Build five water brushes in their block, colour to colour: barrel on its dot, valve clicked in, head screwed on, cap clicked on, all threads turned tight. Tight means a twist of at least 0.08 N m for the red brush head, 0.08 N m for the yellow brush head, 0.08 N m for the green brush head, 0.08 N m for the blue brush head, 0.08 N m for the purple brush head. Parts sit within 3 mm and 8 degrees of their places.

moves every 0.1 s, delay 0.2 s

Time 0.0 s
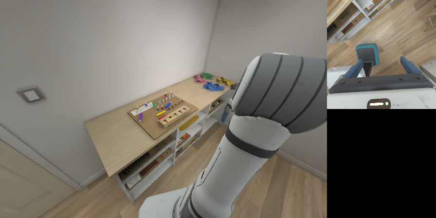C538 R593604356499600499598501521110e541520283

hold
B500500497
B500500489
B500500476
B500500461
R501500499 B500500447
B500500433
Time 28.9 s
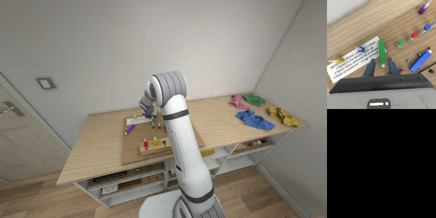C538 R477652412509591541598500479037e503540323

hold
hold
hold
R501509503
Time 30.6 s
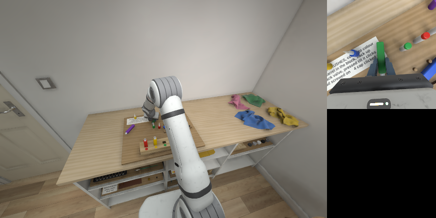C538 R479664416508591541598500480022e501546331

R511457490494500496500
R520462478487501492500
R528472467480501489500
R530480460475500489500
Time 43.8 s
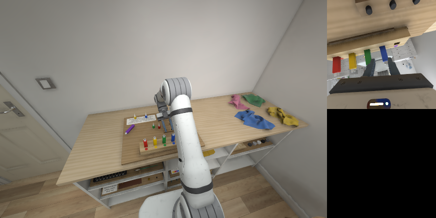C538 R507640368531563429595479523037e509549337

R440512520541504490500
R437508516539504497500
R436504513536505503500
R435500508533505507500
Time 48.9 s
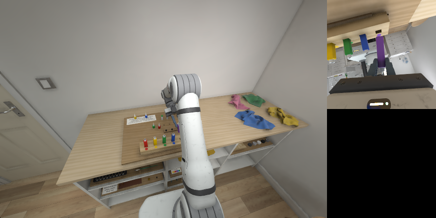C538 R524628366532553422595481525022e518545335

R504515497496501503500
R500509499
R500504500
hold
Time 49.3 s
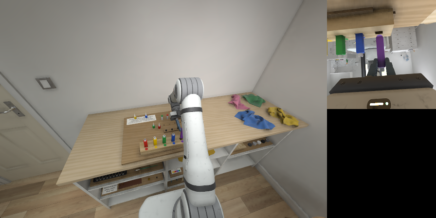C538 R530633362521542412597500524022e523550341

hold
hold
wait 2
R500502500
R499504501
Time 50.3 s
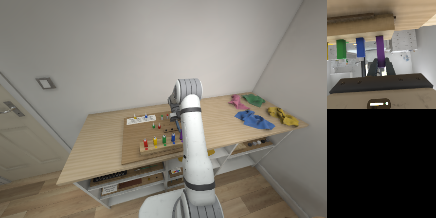C538 R530637362521542412597500524022e523552342

R500515500
R500513500
R500507500501499500500
R500502500
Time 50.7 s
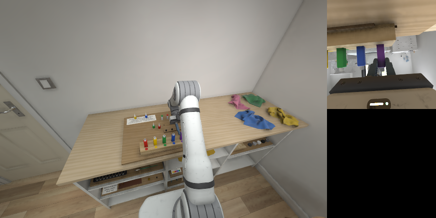C538 R530644362521542412597500524022e523555345

hold
hold
R500499500500500500511
hold
hold
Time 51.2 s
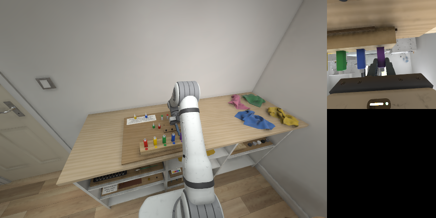C538 R530645362522542412597500525022e523556345

hold
R500499501
R498494508
R495489516502500500500
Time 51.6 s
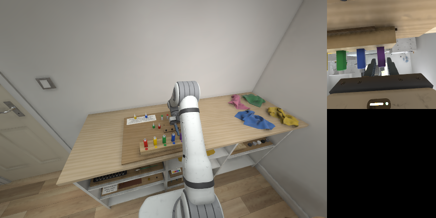C538 R530645362522542412597500525033e522556345

R488495521513500502500
R481505522525500504492
R479512519532501505500
R478516516533501505500
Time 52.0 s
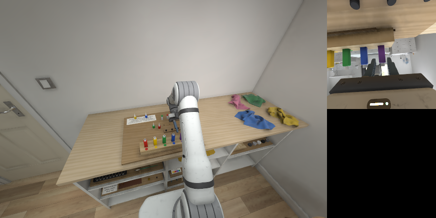C538 R528642367522546414597499525033e522555344

R478515516532502506500
R476511518532503507500
R476505521532504507500
R476501521530504507500
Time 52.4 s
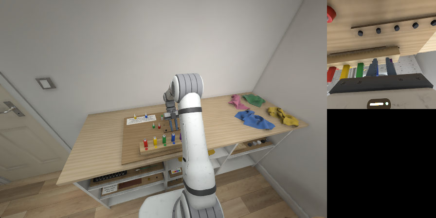C538 R517649376515584448598496521025e520543333

R479503519526504507500
R484506516520504506500
R491510510512502504500
R496513504506501502500
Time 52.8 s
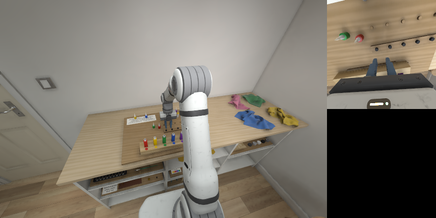C538 R508650383505599484599497515025e519534320

R498510501
hold
R500500501
hold
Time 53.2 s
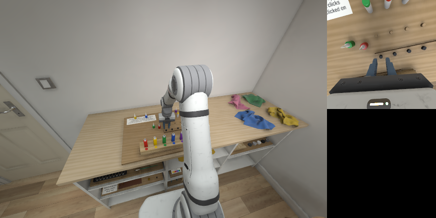C538 R505655387500600500599500511025e519533319

hold
hold
R500507499
R500514500
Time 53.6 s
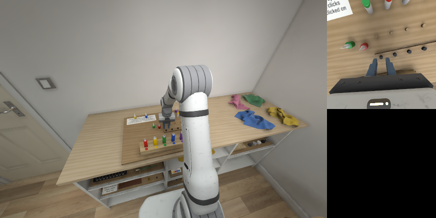C538 R505655387500600500599500511025e519533320

R499517501
R499516501500500500476
R500510500
R500504499
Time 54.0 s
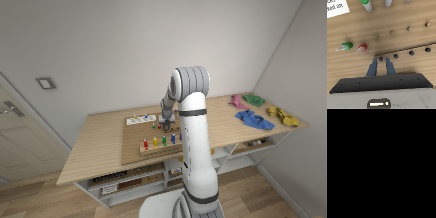C538 R505659387500600500599500511025e518535323

hold
hold
R500500500
hold
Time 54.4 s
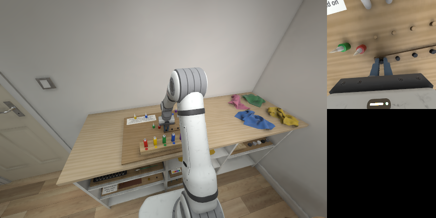C538 R504663387500600500599500511011e518536324

hold
hold
R500489500
R497477498
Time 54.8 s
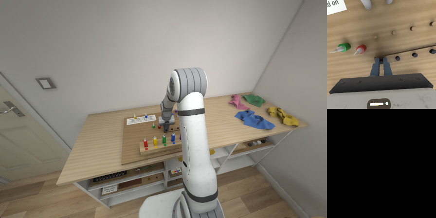C538 R504663387500600500599500511011e518536324

R486466489501498500500
R474461480500497500500
R465463471500497500500
R462468466500497500500
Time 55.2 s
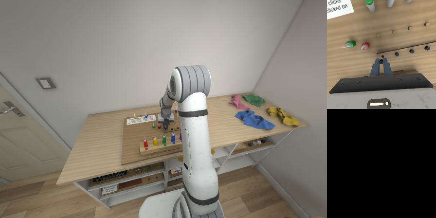C538 R502654385500600500599500512011e517532318

R463471462499496500500
R465472459499496501500
R468474458499496501500
R472477458499496500500
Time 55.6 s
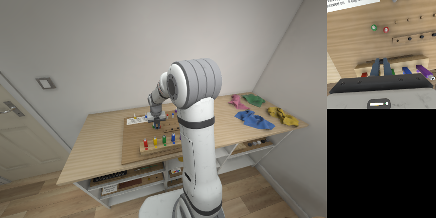C538 R488641374501600501599499517011e515525302

R478484463500497500500
R483491469500498501500
R490501479499498501500
R495507490
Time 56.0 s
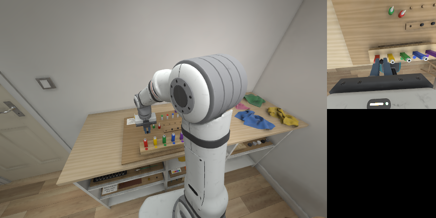C538 R474630354501600501597499523011e516521287

R498507497
R499503499
hold
hold
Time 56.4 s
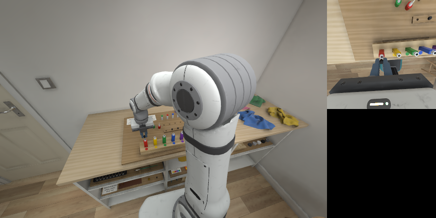C538 R472631348500600500597500524011e517520285

hold
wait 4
R500502500
R501505501
R501508502
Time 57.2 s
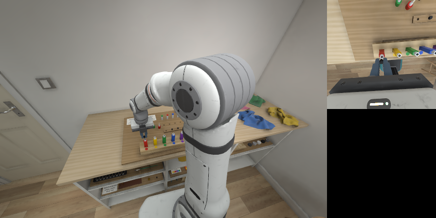C538 R471631348500600500597500524011e516520285

R500510501
R500511500
R500510500
R500508500
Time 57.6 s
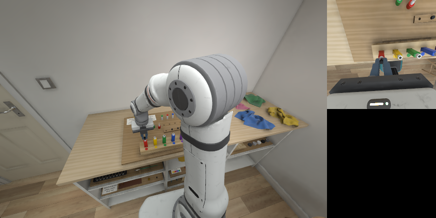C538 R472635348500600500597500524011e515521287

R500507500
R500506500
hold
R500505500
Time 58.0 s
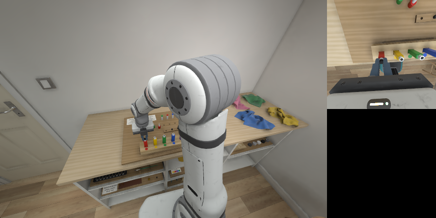C538 R471638349500600500597500524011e514521289

hold
hold
R500500500
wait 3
R500500501500500500512
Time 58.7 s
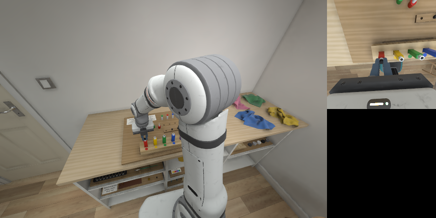C538 R472638348500600500597500524011e514521288

hold
hold
hold
hold
R501494500
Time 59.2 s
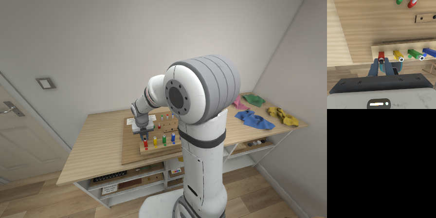C538 R472638349500600500597500524018e514521289

R502486502500501500500
R512487516500504500500
R524494535500508500500
R533504546500511500500
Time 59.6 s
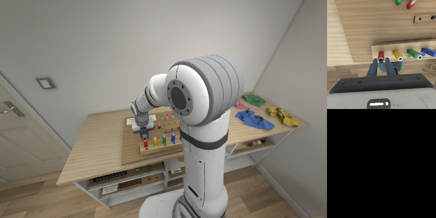C538 R472636349500600500597500524023e515521287

R538512547500512499500
R542516544500511499500
R545518542501511500500
R547520539501511500500
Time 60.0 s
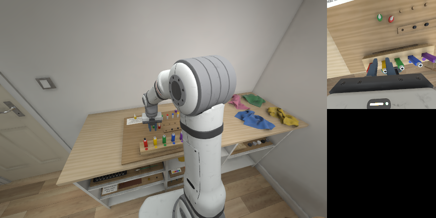C538 R485636366500600499600500509023e516523297

R549520535501511499500
R544523529500509499500
R537526521500507500500
R525524513501505500500
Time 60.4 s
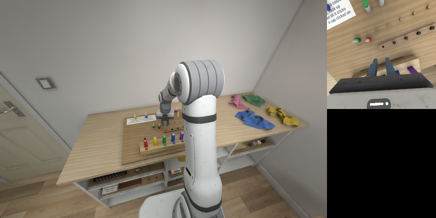C538 R505644383500600500600500493023e520528311

R512520506
R504512501
R501505500500500499500
R500501500
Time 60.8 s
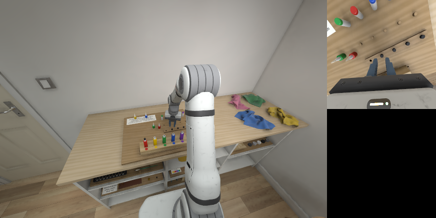C538 R516654390499600500599501485023e524533320

hold
hold
hold
R500507500
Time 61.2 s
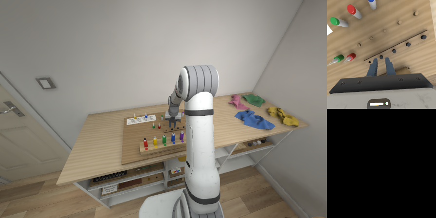C538 R516655390500600500599500485023e523534321

R499514500
R499517500500501500500
R499515499500501500478
R500510499
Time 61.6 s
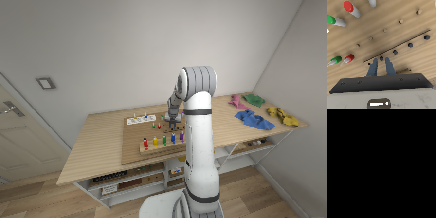C538 R516659390500600500599500485023e523535323

R500505500
hold
hold
hold
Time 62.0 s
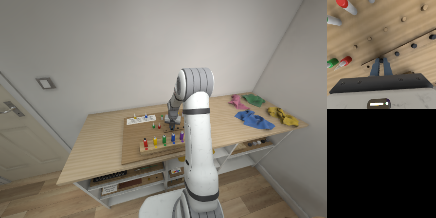C538 R516663390500600500599500484011e523537325

hold
R500490500
R498479498500499501500
R488467490500496501500
R477461481500494500500
R469461473500491499500
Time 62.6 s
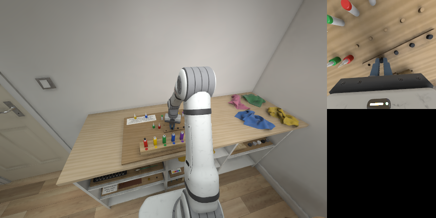C538 R515659389500600500599500485011e523535322

R466466466500489500500
R466470462500489500500
R468472460499488500500
R471474459499488500500
